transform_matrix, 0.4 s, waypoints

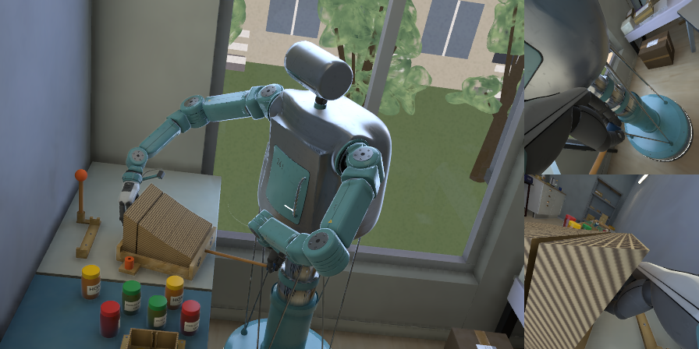R 534 -252 833, 0 33 -94, 72 66 23, 0, tips 15 42 124, 21 51 125, 4 50 125. L 200 100 823, 5 -6 -100, 93 36 3, 13, tips 17 -32 124, 22 -54 125, 4 -66 126. Base. Camera 1153 1294 1941, -51 -72 -46, -85 51 14
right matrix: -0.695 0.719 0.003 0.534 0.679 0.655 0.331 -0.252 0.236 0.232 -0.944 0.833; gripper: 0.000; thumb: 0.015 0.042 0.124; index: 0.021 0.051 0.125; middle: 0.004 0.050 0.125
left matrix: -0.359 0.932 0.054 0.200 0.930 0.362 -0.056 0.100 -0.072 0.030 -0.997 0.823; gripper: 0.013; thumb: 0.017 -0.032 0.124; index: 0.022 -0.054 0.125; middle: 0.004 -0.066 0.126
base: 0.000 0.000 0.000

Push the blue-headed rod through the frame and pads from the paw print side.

right matrix: -0.698 0.716 -0.001 0.533 0.675 0.658 0.332 -0.251 0.239 0.231 -0.943 0.832; thumb: 0.015 0.044 0.122; index: 0.021 0.049 0.125; middle: 0.004 0.049 0.125
left matrix: -0.361 0.930 0.065 0.213 0.929 0.365 -0.064 0.089 -0.083 0.037 -0.996 0.823; gripper: 0.000; thumb: 0.015 -0.044 0.120; index: 0.020 -0.042 0.121; middle: 0.005 -0.056 0.122
